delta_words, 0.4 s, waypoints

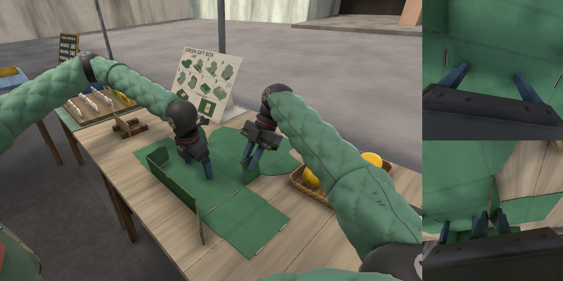R 88 450 573, -40 88 -24, 63 7 -77, 20. L -70 497 624, 13 99 11, 66 0 -75, 104. Base. Camera 513, -3 53 85, 100 5 0

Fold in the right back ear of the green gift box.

R right 15 down 7 near 10 tipnear 8 ccw 2 tipleft 3 L down 16 tipaway 0 open 1 B500500500
